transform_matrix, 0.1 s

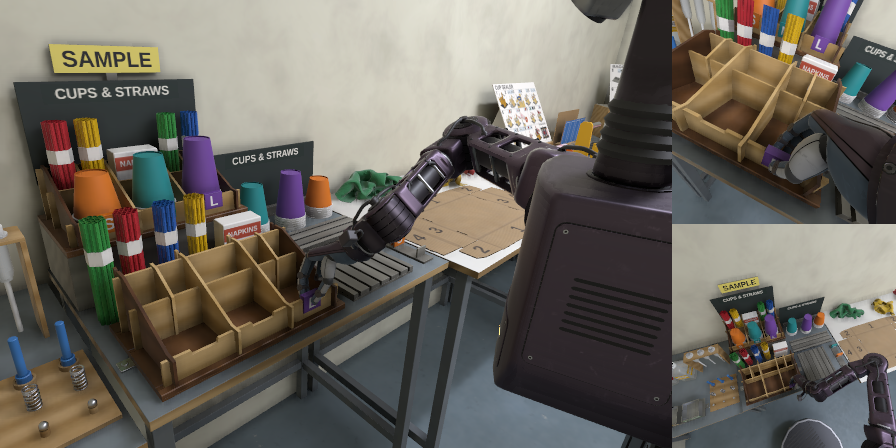R 444 -119 36, 12 39 -91, 95 -30 -1, 11, tips 13 26 105, 20 49 105, 5 49 105, -9 36 47, -18 35 43. Base. Camera 116 448 452, 41 -82 -39, -88 -47 5
matrix: 0.281 0.953 0.118 0.444 0.871 -0.304 0.386 -0.119 0.404 -0.006 -0.915 0.036; gripper: 0.011; thumb: 0.013 0.026 0.105; index: 0.020 0.049 0.105; middle: 0.005 0.049 0.105; ring: -0.009 0.036 0.047; little: -0.018 0.035 0.043
base: 0.000 0.000 0.000

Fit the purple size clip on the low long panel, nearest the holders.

matrix: 0.280 0.953 0.118 0.444 0.871 -0.304 0.386 -0.119 0.404 -0.005 -0.915 0.044; gripper: 0.027; thumb: 0.013 0.017 0.105; index: 0.020 0.059 0.105; middle: 0.005 0.060 0.105; ring: -0.009 0.035 0.050; little: -0.017 0.033 0.045
